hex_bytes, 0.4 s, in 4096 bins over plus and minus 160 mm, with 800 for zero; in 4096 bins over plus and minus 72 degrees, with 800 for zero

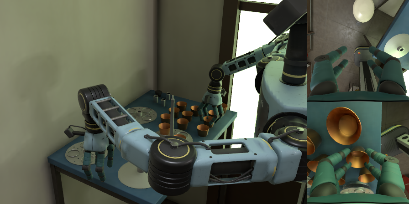R 250 791 1409, -10 99 -9, 71 1 -71, 32, tips 19 -24 130, 19 24 130, -19 24 130, -19 -24 131. L -150 623 822, 0 100 0, 19 0 98, 49, tips 19 33 131, 19 -32 131, -19 -32 131, -19 32 131. Base. Camera 825, 0 45 89, 100 0 0

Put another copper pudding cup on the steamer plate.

6017FE5A3809800846D857FB80C80B80080980680080080A8007DF800800800800800800800904800800800800800800800800800800800800800800800
